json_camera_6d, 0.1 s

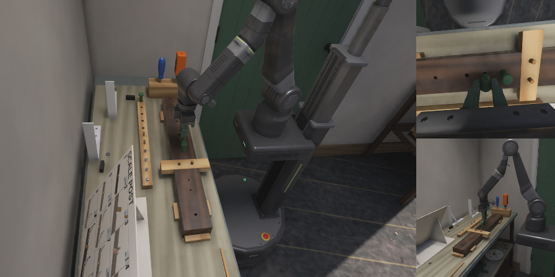R -95 -26 1086, -17 70 69, 21 71 -67, 20. Base. Camera 871, 17 -70 -69
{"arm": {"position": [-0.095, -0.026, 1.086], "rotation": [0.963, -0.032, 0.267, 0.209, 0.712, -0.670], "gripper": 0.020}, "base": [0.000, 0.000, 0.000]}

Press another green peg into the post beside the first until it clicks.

{"arm": {"position": [-0.095, -0.027, 1.087], "rotation": [0.963, -0.031, 0.268, 0.209, 0.712, -0.670], "gripper": 0.000}, "base": [0.000, 0.000, 0.000]}
